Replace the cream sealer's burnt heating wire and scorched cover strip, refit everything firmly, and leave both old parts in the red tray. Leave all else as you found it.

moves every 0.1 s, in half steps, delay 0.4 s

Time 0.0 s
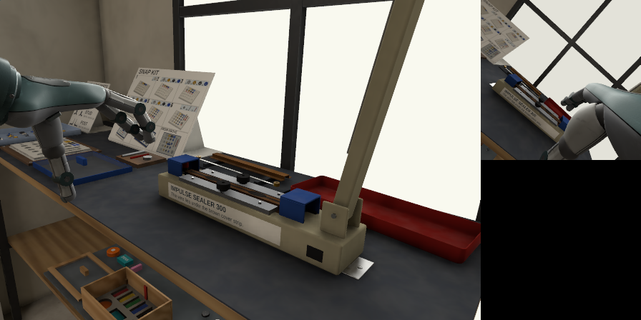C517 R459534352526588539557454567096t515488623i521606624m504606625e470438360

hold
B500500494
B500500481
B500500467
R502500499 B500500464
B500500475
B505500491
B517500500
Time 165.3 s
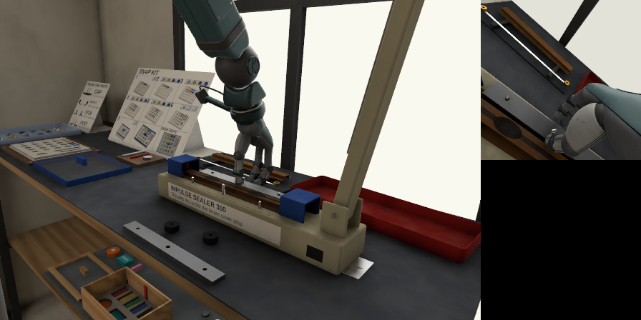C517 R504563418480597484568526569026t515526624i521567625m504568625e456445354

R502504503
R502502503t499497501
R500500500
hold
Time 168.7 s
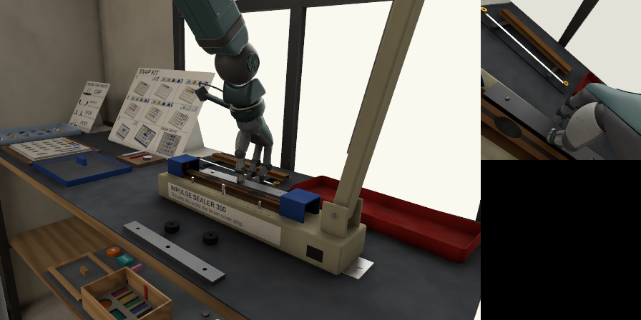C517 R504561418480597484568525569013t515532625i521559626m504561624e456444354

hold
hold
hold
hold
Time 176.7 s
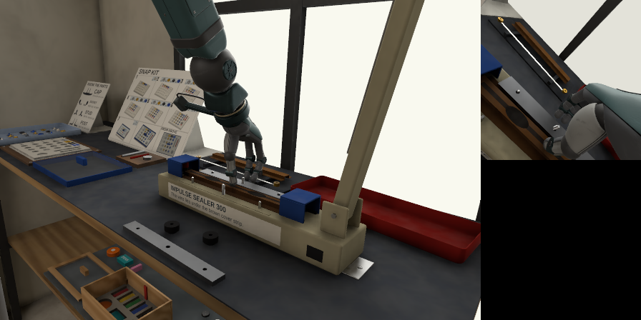C517 R502561416497600494562507578037t515521624i521572626m504573625e452438351

Ri500493500m500495500
Rt500507500i500493500m500494500
Rt500506500m500499500
Rt500506499i500498499
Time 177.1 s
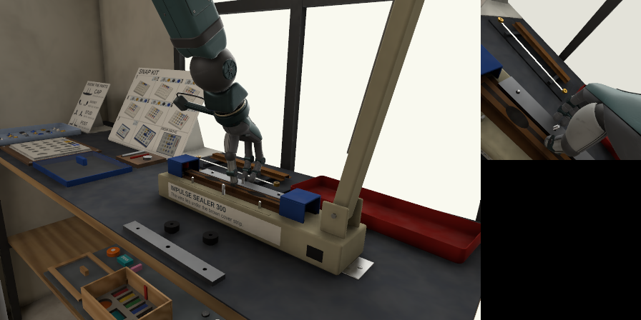C517 R501560416497600494562507578027t515524625i521566626m504567625e452438351

Rt500507499
Rt500506500
hold
Rt500504500
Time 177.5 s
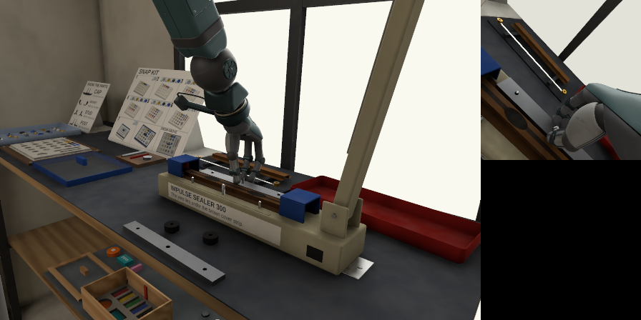C517 R502560417497600494562506578015t515532625i521561627m504563626e452438351

Rt500506500
Rt501504499i500496499m500498499
Rt501508496i500492497m500496498
Rt502514494i499488496m501494498
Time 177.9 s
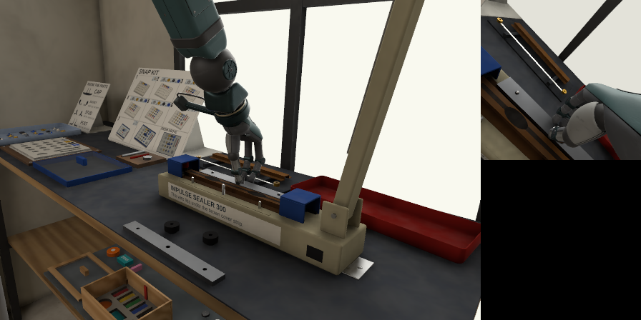C517 R502560417497600494562506578010t515538625i521561626m504563626e452438351

Rt502514494i499488496m501494498
hold
Rm500494498
hold
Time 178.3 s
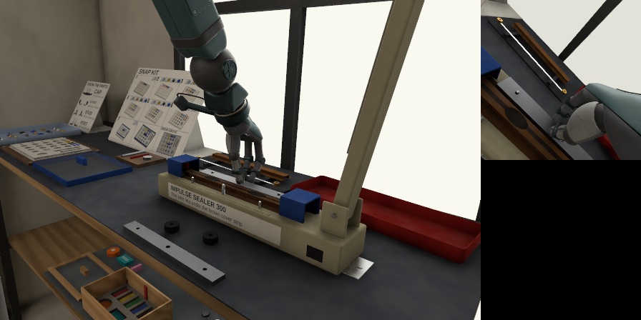C517 R502560417497600494562506578007t515541624i521561626m504563625e452438351

Rt501513495
hold
Ri500488496
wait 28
R498498497
R498492497
R498488497
R499482498
R497480499
R498482501t500507497i499495498
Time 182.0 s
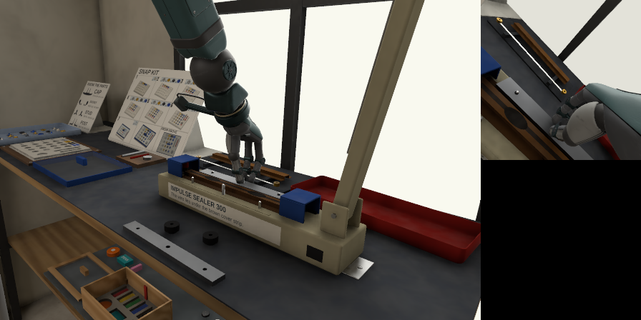C517 R502560416497600494562506578006t516541624i521561626m504563626e452438351

R500488500t500498501i499500500m500502501
R500488500t499497502i500499501m500498501
Rt499497502i501499501
Ri501497501m500497501
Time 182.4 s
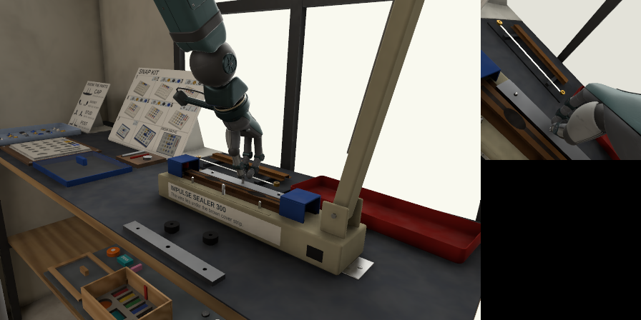C517 R502558416497600494562506578000t516546622i521555624m504558624e451437350

Ri500495500m500496500
Ri500495500m500496500
Ri500497499m500498500
Rt501506498i499495498m500499499
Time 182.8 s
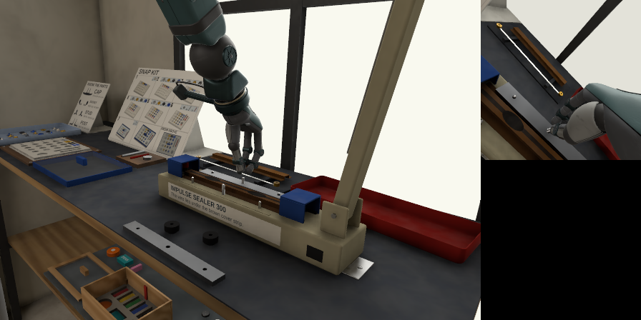C517 R501555416497600494562507578000t515543624i521556625m504557625e451436349

Rt502513496i499492497m500498499
Rt502510497i499495498m500500499
Rt501496500i500504500m500507501
Rt501482500i501518501m500512500
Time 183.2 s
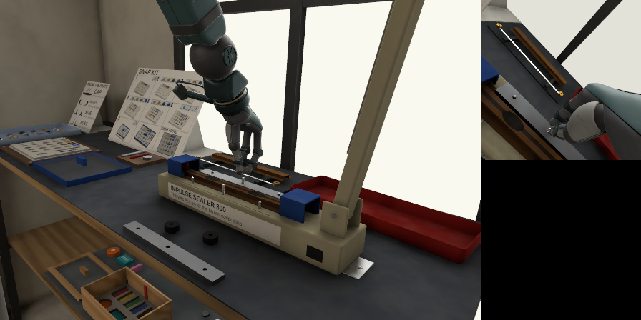C517 R502555416497600494562507578000t515542624i522552626m504553625e451436349

Rt501478501i500518500m500517501
hold
Rt500491500
hold
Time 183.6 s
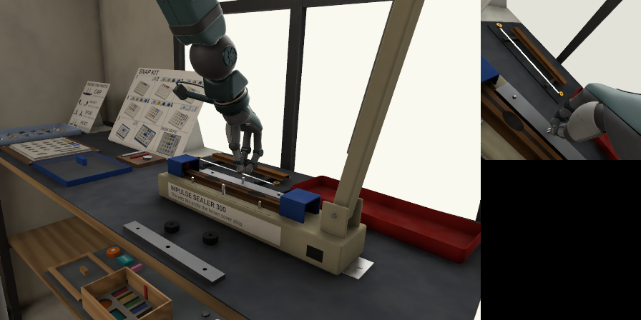C517 R502555416497600494562507578000t515543624i521554626m504556625e451436349

Rm500501500
hold
hold
hold
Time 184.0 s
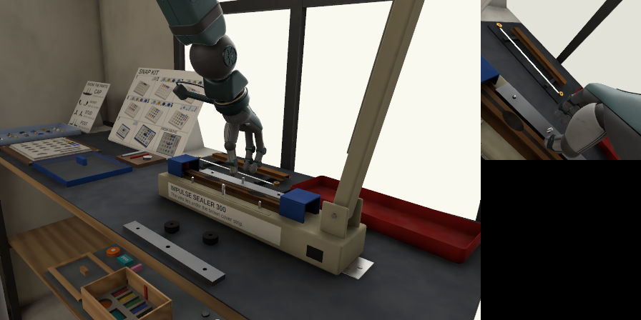C517 R502555416497600494562507578033t515523625i521571626m504571625e451436349

hold
R500484500
R500468500
R500462500
R499470498
R500482500
R500494500
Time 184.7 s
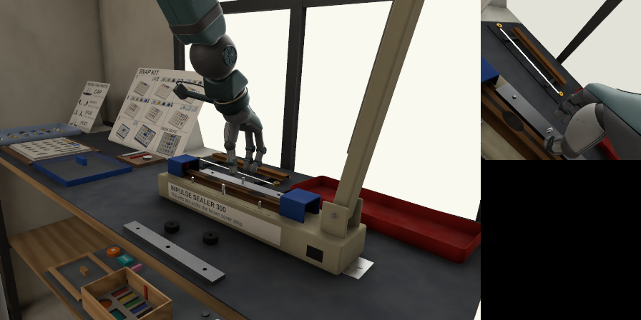C517 R502554416497600494562507578034t515523624i521571626m504571625e450435348

hold
hold
R505500504494506509500t500502500i500497500m500499500
R510504508488512518500t500507499i500494499m500497499
